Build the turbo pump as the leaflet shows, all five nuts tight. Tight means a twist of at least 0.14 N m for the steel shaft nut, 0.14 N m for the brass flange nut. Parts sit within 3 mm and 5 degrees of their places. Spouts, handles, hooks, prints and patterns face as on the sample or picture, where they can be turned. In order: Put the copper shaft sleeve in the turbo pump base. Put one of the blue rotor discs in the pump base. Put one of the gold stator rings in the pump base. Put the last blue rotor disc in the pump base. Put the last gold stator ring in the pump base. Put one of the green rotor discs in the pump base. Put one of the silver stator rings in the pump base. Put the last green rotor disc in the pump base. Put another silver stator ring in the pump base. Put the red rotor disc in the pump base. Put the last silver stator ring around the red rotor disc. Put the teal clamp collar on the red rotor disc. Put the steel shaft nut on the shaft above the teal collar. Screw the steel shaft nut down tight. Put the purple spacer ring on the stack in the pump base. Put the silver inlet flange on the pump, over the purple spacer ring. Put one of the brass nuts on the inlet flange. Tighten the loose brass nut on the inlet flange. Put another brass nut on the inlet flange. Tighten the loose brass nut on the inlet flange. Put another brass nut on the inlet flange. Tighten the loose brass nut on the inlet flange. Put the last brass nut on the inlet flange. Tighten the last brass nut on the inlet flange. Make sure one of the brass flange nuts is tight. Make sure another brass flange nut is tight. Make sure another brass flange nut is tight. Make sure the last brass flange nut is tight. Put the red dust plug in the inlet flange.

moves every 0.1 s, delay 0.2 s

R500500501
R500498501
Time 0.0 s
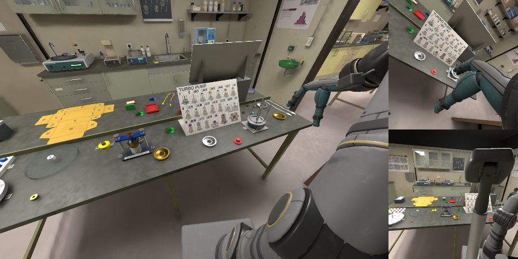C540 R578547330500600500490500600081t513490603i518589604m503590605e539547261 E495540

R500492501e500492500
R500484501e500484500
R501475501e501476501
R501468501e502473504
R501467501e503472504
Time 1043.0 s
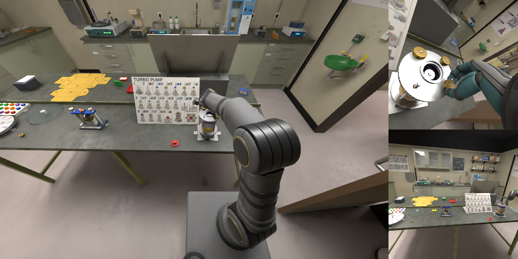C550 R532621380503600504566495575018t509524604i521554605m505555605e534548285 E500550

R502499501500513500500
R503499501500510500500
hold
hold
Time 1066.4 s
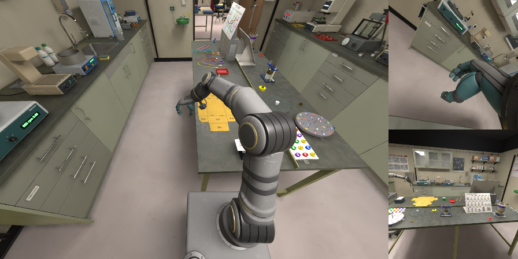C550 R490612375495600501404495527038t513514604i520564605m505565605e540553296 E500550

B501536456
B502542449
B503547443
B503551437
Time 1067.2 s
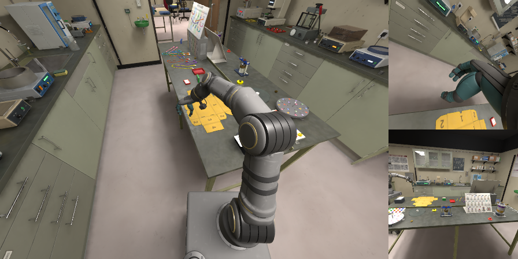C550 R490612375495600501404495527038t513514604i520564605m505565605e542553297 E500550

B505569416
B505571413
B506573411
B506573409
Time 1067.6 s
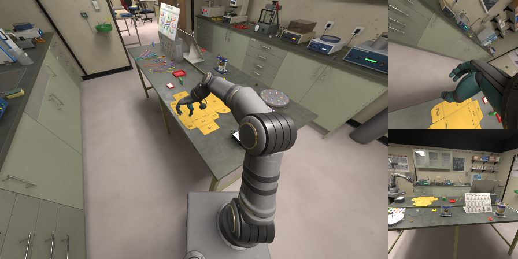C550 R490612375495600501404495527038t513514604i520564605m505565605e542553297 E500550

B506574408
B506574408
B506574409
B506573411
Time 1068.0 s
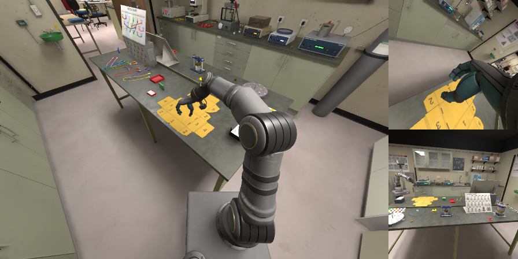C550 R490612375495600501404495527038t513514604i520564605m505565605e542553297 E500550

B506572413
B506570415
B505567418
B505563421
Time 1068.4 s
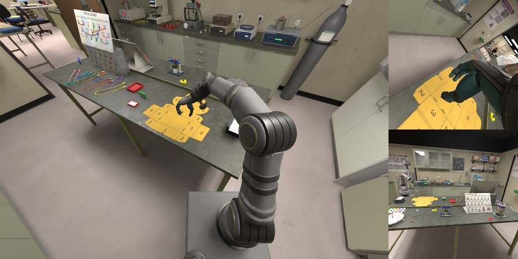C550 R490612375496600501404495527038t513514604i520564605m505565605e542553296 E500550

B504560426
B504557430
B503553436
B503547441
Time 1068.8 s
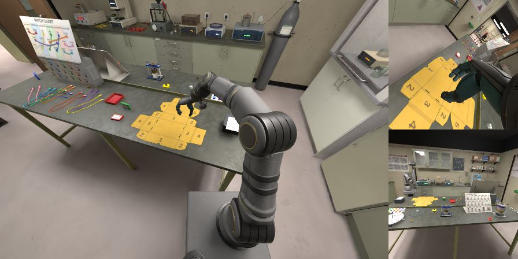C550 R490612375496600501404495527038t513514604i520564605m505565605e542553296 E500550

B502542448
B501537454
B501532461
B501526468
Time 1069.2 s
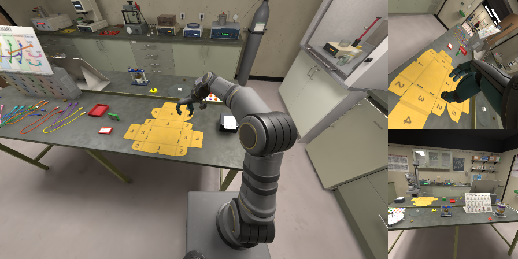C550 R491612375495600501404495527038t513514604i520564605m505565605e541553296 E500550

B501520476
B500514483
B500507491
hold
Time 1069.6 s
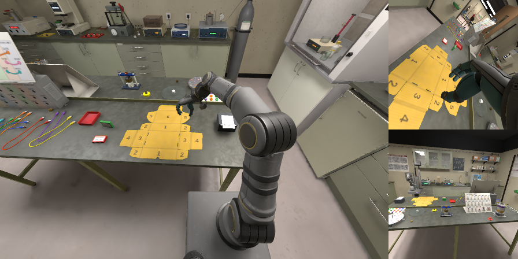C550 R491612375496600501404495527038t513514604i520564605m505565605e541553296 E500550

hold
B500500500
B500503500
B501507500
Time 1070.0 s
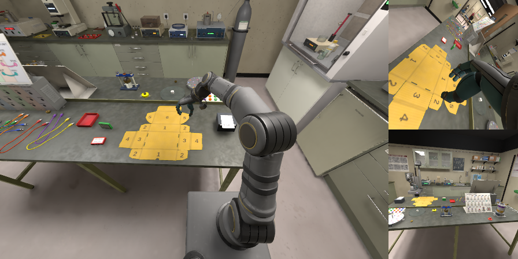C550 R490612375495600501404495527038t513514604i520564605m505565605e540553296 E500550

B501511500
B502516500
B502521499
B503526499
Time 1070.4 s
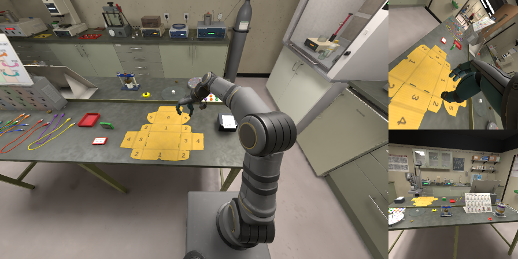C550 R490612375495600501404495527038t513514604i520564605m505565605e541553296 E500550

B503531499
B504536500
B505540500
B505544500
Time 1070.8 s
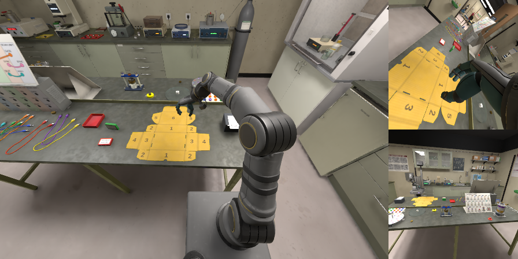C550 R490612375495600501404495527038t513514604i520564605m505565605e542553296 E500550

B505547499
B506551499
B507555499
B507560500
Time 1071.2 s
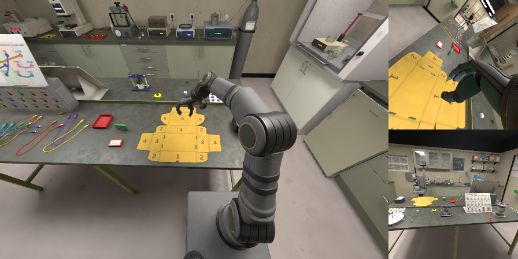C550 R490612375495600501404495527038t513514604i520564605m505565605e542553296 E500550

B507563500
B507566499
B508568499
B508571499
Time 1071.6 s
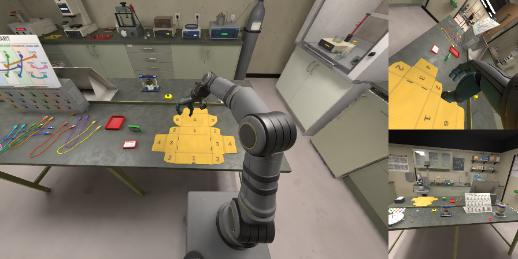C550 R490612375496600501404495527038t513514604i520564605m505565605e543553296 E500550

B508573499
B508575499
B509577499
B509578499
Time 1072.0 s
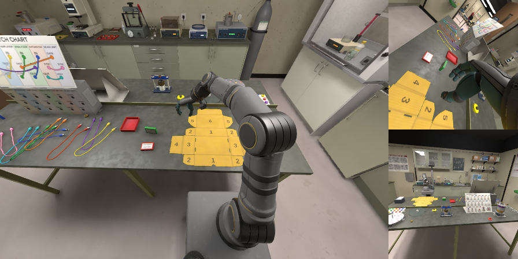C550 R490612375496600501404495527038t513514604i520564605m505565605e544553296 E500550

B509579499
B509580499
B509581499
B509582499
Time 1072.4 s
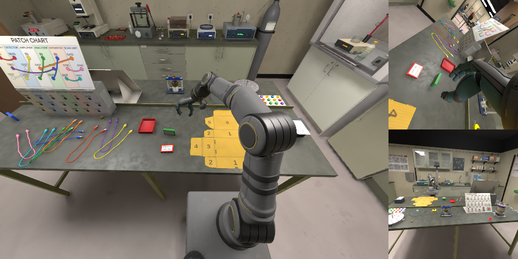C550 R490612375496600501404495527038t513514604i520564605m505565605e544553296 E500550

B509582499
B509581499
B509580499
B509579499
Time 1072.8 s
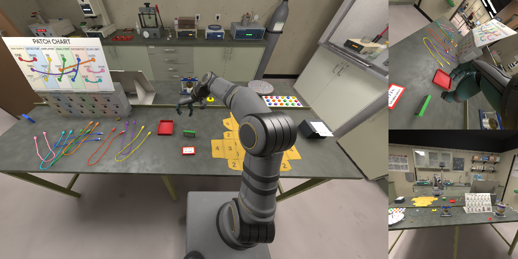C550 R490612375496600501404495527038t513514604i520564605m505565605e544553296 E500550

B509578499
B509577499
B509575499
B508573499
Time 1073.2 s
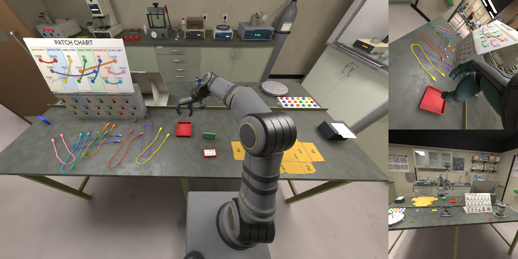C550 R490612375496600501404495527038t513514604i520564605m505565605e544553296 E500550

B508570499
B507567500
B507565500
B507562499
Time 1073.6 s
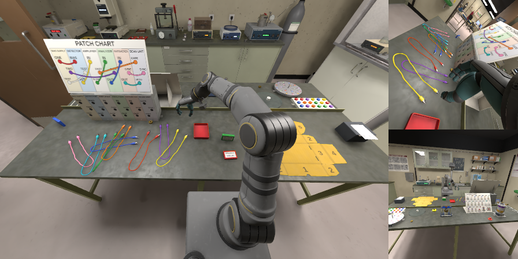C550 R490612375496600501404495527038t513514604i520564605m505565605e544553296 E500550

B507559499
B506554499
B506551500
B506547499
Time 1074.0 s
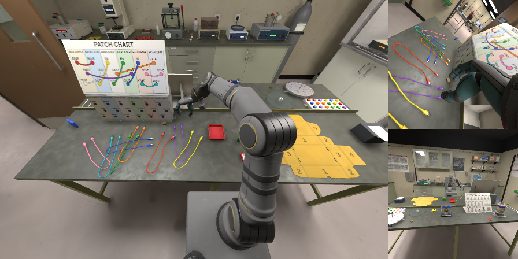C550 R490612375496600501404496527038t513514604i520564605m505565605e543553296 E500550

B505543499
B504538499
B504534500
B503530500
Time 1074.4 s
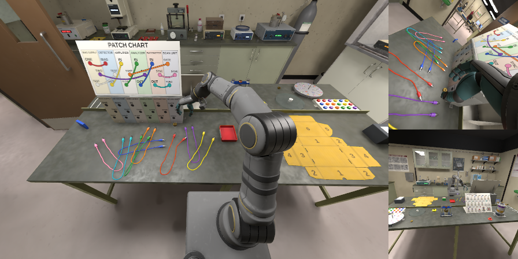C550 R491612375496600501404496527038t513514604i520564605m505565605e542553296 E500550

B503525500
B502520500
B502515500
B501511500
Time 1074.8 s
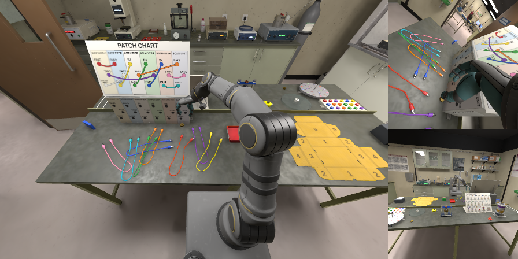C550 R491612375496600501404496527038t513514604i520564605m505565605e542553296 E500550

hold
hold
hold
hold
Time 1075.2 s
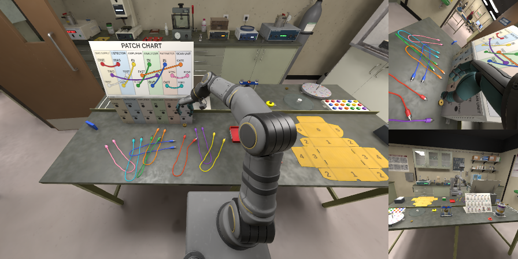C550 R491612375496600501404496527038t513514604i520564605m505565605e541553296 E500550

hold
R499508504503498499500t500501500
R499516509506495499500
R497528516511491498500
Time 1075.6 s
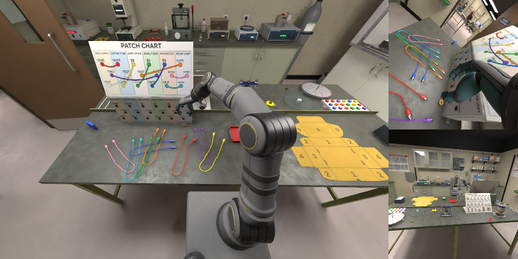C550 R490612375496600501404495527038t513514604i520564605m505565605e540553296 E500550

R496535521514488498500
R495541523516487497500
R495543523516486497500
R495543523517486497500
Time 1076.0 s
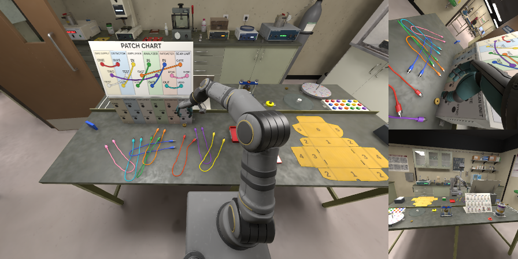C550 R489621380497599513401495516037t513515604i520564605m505565605e540555300 E500550

R495543524517487497500
R495543524516488497500
R496544524514489498500
R497541521511491498500
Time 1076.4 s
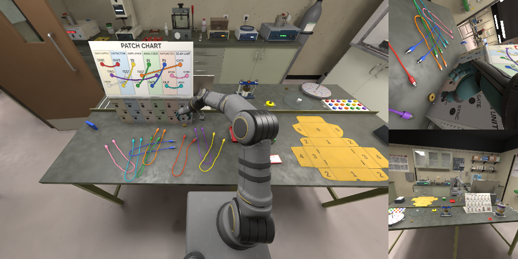C550 R487635389497595531400497500037t513515604i520564605m505565605e541561308 E500550

R498537519507494499500
R499532516504497499500
R499528513
R500519509
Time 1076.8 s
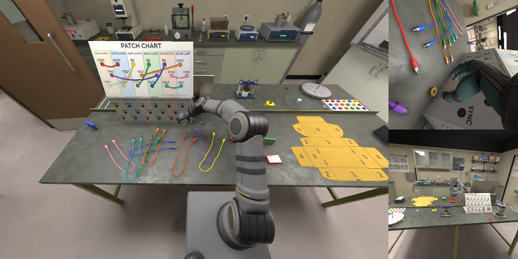C550 R486649396496591541401500490037t513515604i520564605m505565605e542570316 E500550

hold
hold
hold
hold
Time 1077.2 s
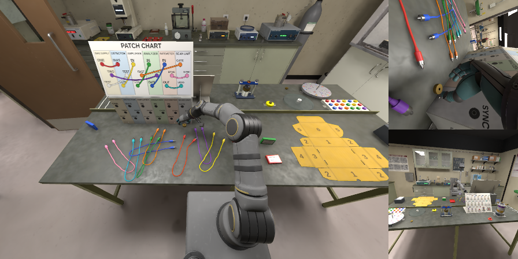C550 R486655399496591542401500489037t513515604i520564605m505565605e541576320 E500550

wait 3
R500509504
R499518508
R498526511500500501500
R498525511
R499521509
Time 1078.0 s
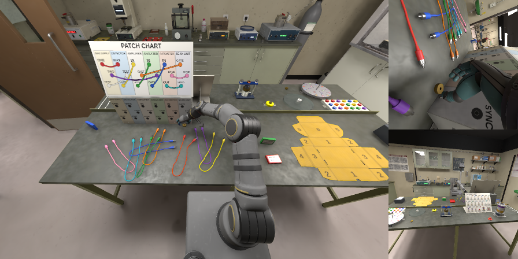C550 R486657400496591542401500490037t513515604i520564605m505565605e541578321 E500550

R500516507
R500510505
hold
hold
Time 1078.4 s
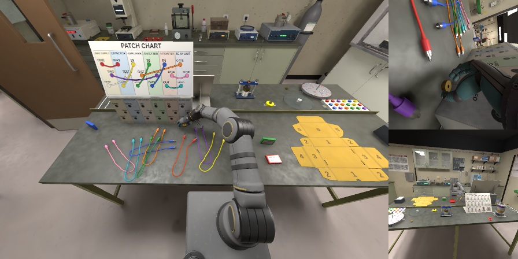C550 R485665403495591542401499489037t513515604i520564605m505565605e540586325 E500550

hold
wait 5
Rt500504500i500496500m500495500
R501499499
Rt500504500i500496500m500495500
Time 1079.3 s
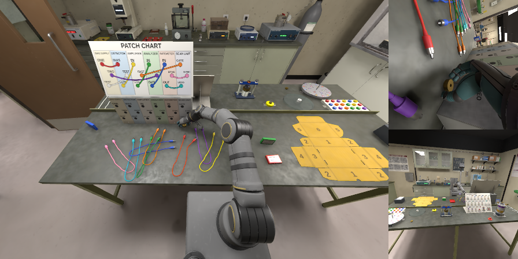C550 R485666404495591542401499489037t513515604i520564605m505564605e539587325 E500550

Rt500504500i500496500m500495500
R501499500i500496500m500496500
Rt500503500
Rt500501500i500501500
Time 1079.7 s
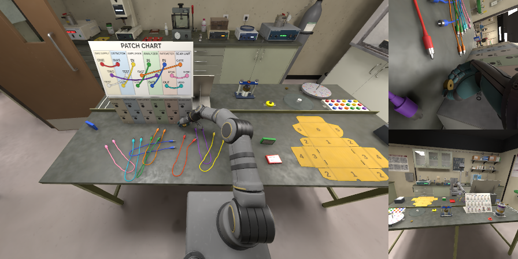C550 R485666404495591542401499490026t513520604i520559605m505558605e540587325 E500550

Rt500505499i499500500m500497499
Rt500508498i499498499m500496498
hold
Rt500508498i500496499m500494498
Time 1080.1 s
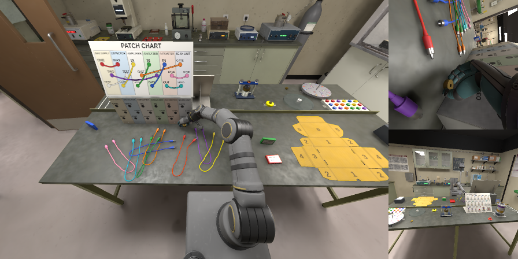C550 R485666404495591542401499489023t513521604i520558605m505557605e540587325 E500550

Ri500497500
Rt500505499i500498500m500495499
Rt499504499i500499500m500496499
hold
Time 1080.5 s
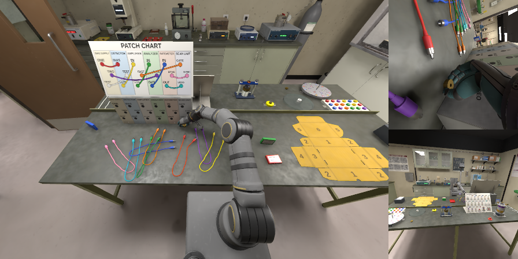C550 R485666404495591542401499490021t513522604i520556605m506556605e540587325 E500550

hold
R500497494500501500500t500505499
R499495488500503499500
R497494478500506499500
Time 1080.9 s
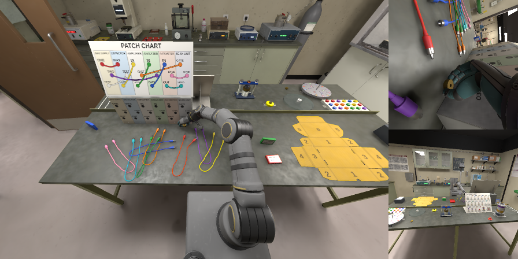C550 R485666404495591542401499490022t513522604i520556605m506556605e540587325 E500550

R496496472500509499500
R497500473500508500500
R498503478500506500500t500506499i500498500
R500504488t500507499m499495499
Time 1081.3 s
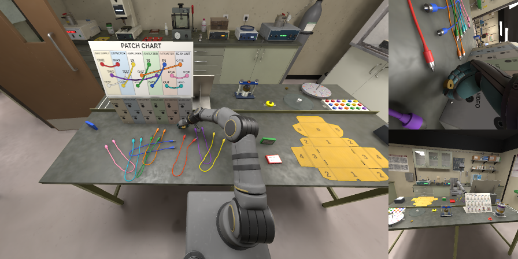C550 R484664397499591542400500497022t513522604i520556605m506556605e541580322 E500550

Rt500505499m499496499
hold
hold
hold
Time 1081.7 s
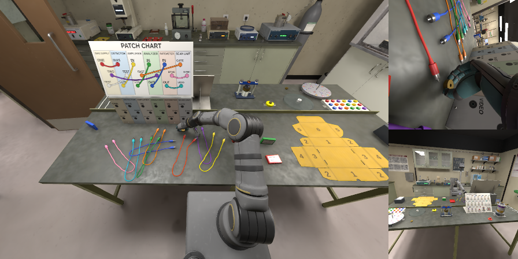C550 R483666393501591543400500500022t513522604i520556605m505556605e542577320 E500550

hold
Rt500503500i500499500m500498499
Rt500500501i500501500m500499500
Rt500499500m500501500
Rt500499500i500502500m500502500
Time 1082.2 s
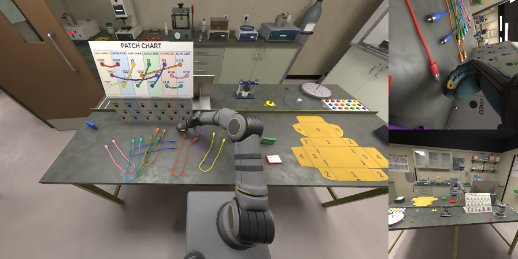C550 R483666393500591542400500500022t513521604i520556605m505556605e542577320 E500550

Rt500498499i500503500m500503500
Rt500497500i500503500m500503500
Rt500493500i500507500m500508500
hold
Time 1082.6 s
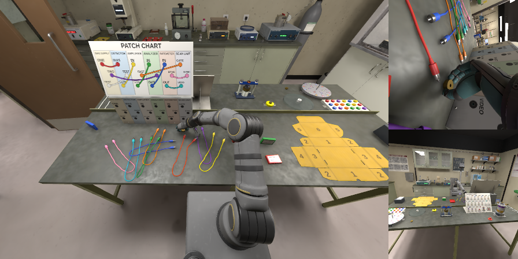C550 R483666393500591542400500500027t513520604i520559605m505559606e542577320 E500550

hold
Ri500502500
hold
hold
hold
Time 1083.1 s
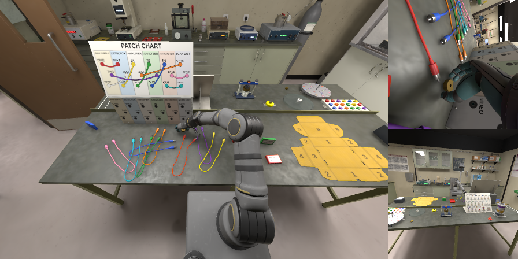C550 R483666393500591542400500500040t513513604i520565605m505566606e542577320 E500550

hold
R501500500498500501500
R501499501495500501500
R501499502490500501500
R500498502486499502500
R500499502483499502500
R501499503481499503500
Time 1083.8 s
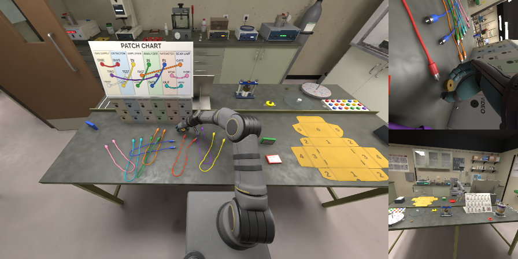C550 R484666393500593536400499500040t513513604i520565605m505566606e541578321 E500550

R501499503481499502500
R501499503481500502500
R501499502483500502500
R501500502486500502500
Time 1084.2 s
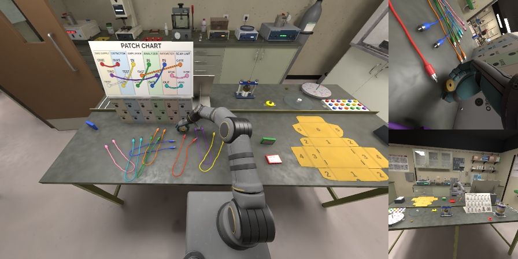C550 R483666393496599516400497499040t513513604i520565605m505566606e537583323 E500550

R501500501491499501500
hold
R501499500498500500500
hold
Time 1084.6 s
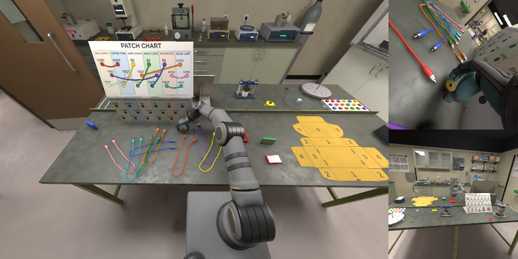C550 R483666393495600501400495500040t513513604i520565605m505566606e534592326 E500550

hold
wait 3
R500500501t500506500i500495500m501494500
R500500502i500490500m501489500
R500500502i500495500m500494500
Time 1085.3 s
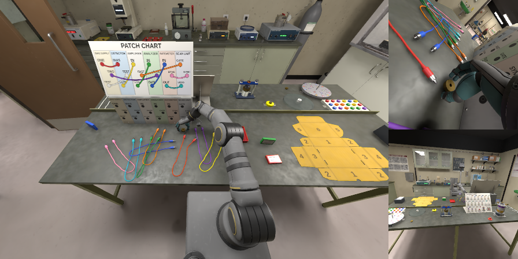C550 R484666393495600499400495500040t513513604i520565605m505566606e534593327 E500550

Rt499504500i500495500m500494499
Rt499504500i500497500
Rt500504500
Ri499499500
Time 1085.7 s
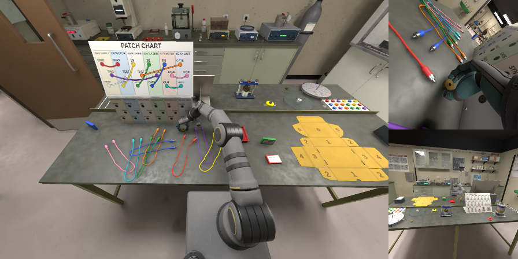C550 R483666394495600499400495500026t513519605i520558605m505558606e534594327 E500550

Rt501508498i499497499m500496499
Rt501514496i499494498m499493498
Rt501515495i499493498m499493497
Rt501515496i499491498m499491497
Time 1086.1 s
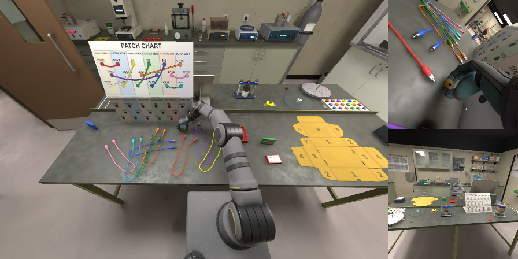C550 R483666394495600499400495500022t513521605i520556605m506556605e534594327 E500550

hold
hold
hold
R501485500t501513497i499494498m501494498
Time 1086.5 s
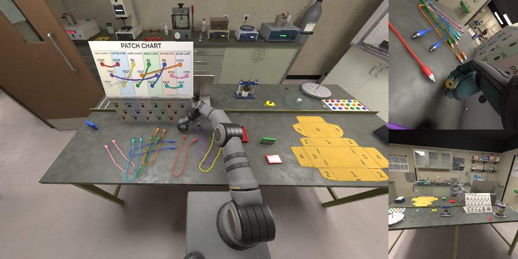C550 R483666394495600499400495500020t513522604i520555605m505554605e534594327 E500550

R503470500t501511497m501495498
R512452498501502500500t500510498i499496499m500496499
R524443496500503500500t500509498e512458485
R536439494500505500500t500508498m500496499e517453481
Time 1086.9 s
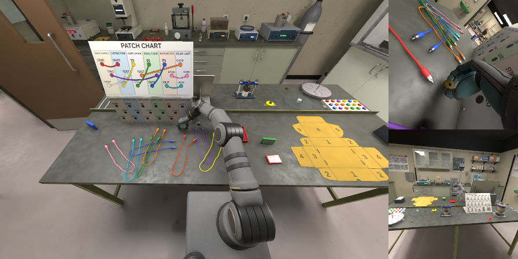C550 R483662394495600500400495500020t513522604i520555605m505554605e534592326 E500550

R543440493500506500500i499496499e519455478
R546442493500506500500t501507498e520460477
R547442492500506501500m500496498
R547443493500506500500t501509498
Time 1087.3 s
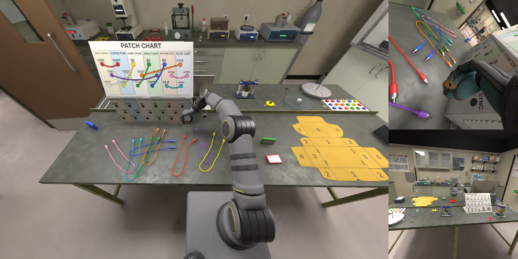C550 R493644392495600500400495505021t512521604i520555605m505555605e539577321 E500550

R547443493500507500500t501512498i499494499m500494498
R547443493499507500500t501515496i499493498m500493497
R548445492499507500500t501516496
R553453492499506500500t501513497i499494498m499494498
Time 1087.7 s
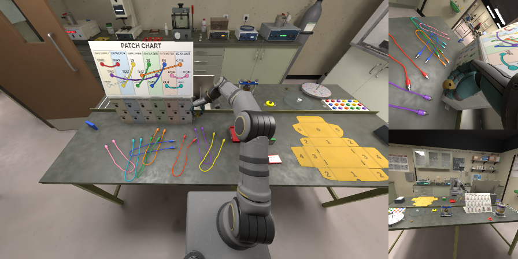C550 R508625390495600501401495512021t512521604i520555605m505554605e545566313 E500550

R558463492500506500500t501511497m499495498
R565477492500507500500t501510498i499495499
R570489491500507500500t501509498m500496499
R572496489500507500500i500496499
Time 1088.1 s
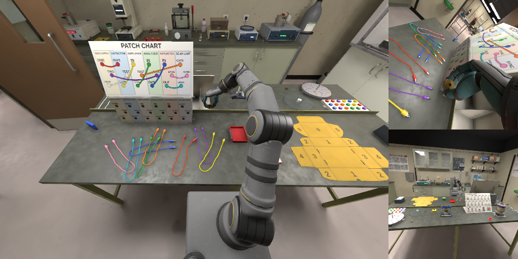C550 R525608388495600501402495519020t512522604i520555605m505554605e550561307 E500550

R573499488500506500500t501508498
R573500488500506500500t501507498
R571501488500506500500t501506499i499497499m500497499
R561500490500506500500
